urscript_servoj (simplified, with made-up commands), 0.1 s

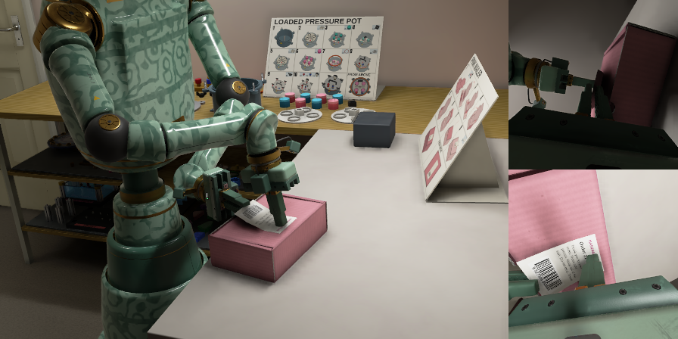R joints 55 35 -67 90 78 -98 -3, 516 -206 868, 21 -3 -98, 97 -12 21, 0. L joints 42 -11 -109 61 -34 -82 50, 422 -190 878, 90 -44 1, 1 0 -100, 8. Torso joints 382. Base. Camera 1030 -1273 1480, -43 82 -38, 90 44 -8
right: servoj([0.9680, 0.6162, -1.1753, 1.5731, 1.3646, -1.7039, -0.0510])
right: rq_move(255)
left: servoj([0.7396, -0.1953, -1.9057, 1.0702, -0.5877, -1.4278, 0.8759])
left: rq_move(236)
set_torso([0.382])
set_base([0.000, 0.000, 0.0000])

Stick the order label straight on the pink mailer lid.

right: servoj([0.9622, 0.6145, -1.1767, 1.5636, 1.3569, -1.6925, -0.0605])
left: servoj([0.7251, -0.1603, -1.9001, 1.1429, -0.5872, -1.4619, 0.8504])
left: rq_move(234)
